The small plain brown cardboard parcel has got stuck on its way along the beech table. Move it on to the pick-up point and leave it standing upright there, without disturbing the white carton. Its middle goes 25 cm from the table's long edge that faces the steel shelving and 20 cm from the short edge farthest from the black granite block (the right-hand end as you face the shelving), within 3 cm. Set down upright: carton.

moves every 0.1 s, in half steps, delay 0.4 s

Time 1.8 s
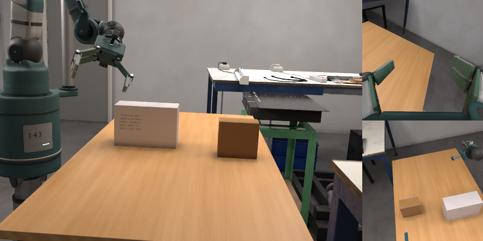C512 R433544601498552414407467482164e355381686

hold
R512502508502502491500
R531504518504502479500
R552508530506504464500
R570510538512506450500
R579510544516506443500
R582512548520506442500
R584512549523506444500
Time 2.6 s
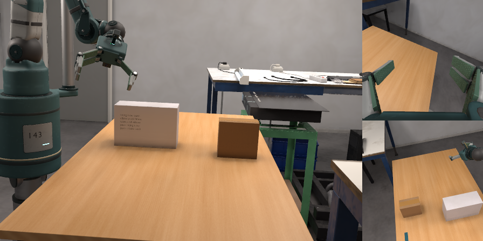C512 R440545605505554416403482483164e355381687

R584512549527508447500
R584512549532508448500
R586514549532508448500
R586514549534510450500
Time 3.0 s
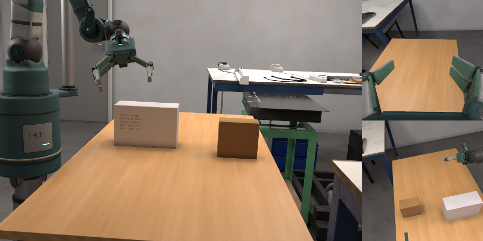C512 R457548615522559422404526492164e355381687

R587514551539510453500
R587514551542510456500
R589516550542512458500
R589518550544514460500
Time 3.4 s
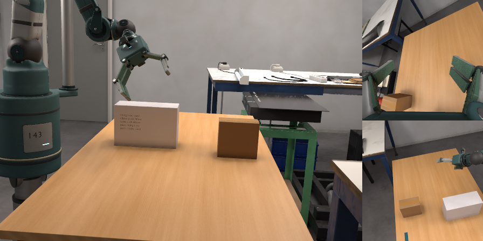C512 R476551626539563433421560511164e359381688

R589518552547514461500
R591518550548514465500
R591520550549514469500
R591524550549516471500
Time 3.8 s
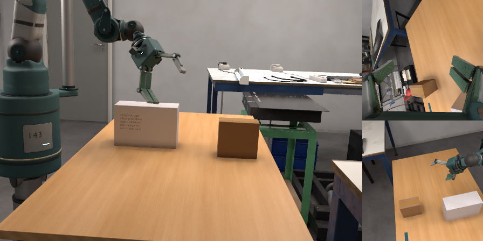C512 R495554638552567448446574540164e367383687

R591526550551516472500
R590528546552516474500
R589532542553516478500
R589540542553516482500
